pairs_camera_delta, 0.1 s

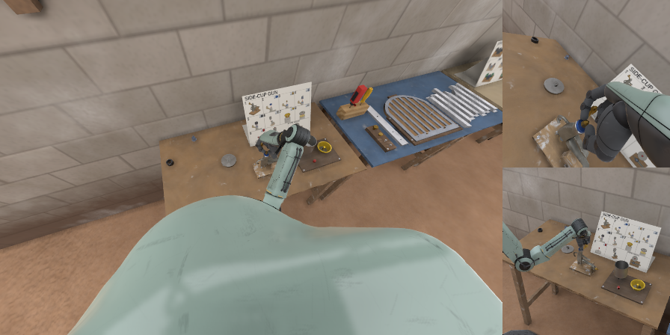R 79 -77 852, 0 49 87, -60 -69 39, 0, tips 13 44 129, 33 64 131, 8 54 85, -14 50 76. Base. Camera 863, 0 -49 -87

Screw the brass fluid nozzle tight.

position x=+0 y=+1 z=+1 thumb thumb_x=+8 thumb_y=+7 thumb_z=-3 index index_x=-4 index_y=-8 index_z=-5 middle middle_x=+0 middle_y=+0 middle_z=+0 ring ring_x=+0 ring_y=+0 ring_z=-1
